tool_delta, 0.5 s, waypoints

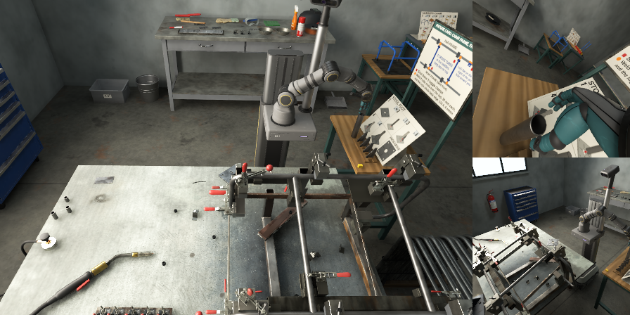R 842 989 1629, -1 100 0, 71 0 70, 61, tips 13 2 104, 18 75 106, 3 77 105. Base. Camera 1198, 2 66 76, 100 -3 0

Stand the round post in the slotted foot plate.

R497501551500500500489t500503500i500498499m500495500 B500500500
